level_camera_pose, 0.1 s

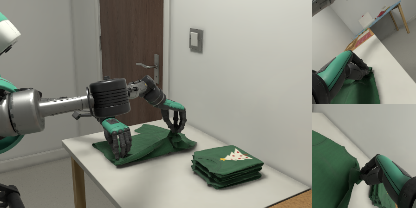R 75 500 1263, 18 98 -5, 83 -12 55, 0, tips 14 40 124, 21 51 126, 4 49 125, -13 47 122, -27 49 109. L -128 553 1145, 22 92 -33, -54 40 75, 0, tips 15 -40 125, 22 -49 125, 5 -50 126, -13 -47 122, -28 -49 109. Base. Camera 593, 0 30 95, 100 -1 0
R519625566518598495583488555000t500500500i500500500m500500500r500500500l500500500 L468638536522592467446540575000t500500500i500500500m500500500r500500500l500500500 B500500500

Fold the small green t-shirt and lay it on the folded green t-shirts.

R518627568519598495580487559000t505533482i498479490m501491494l499500500 L467639537525589463448545573000t505463481i497520490m500513493r500499500
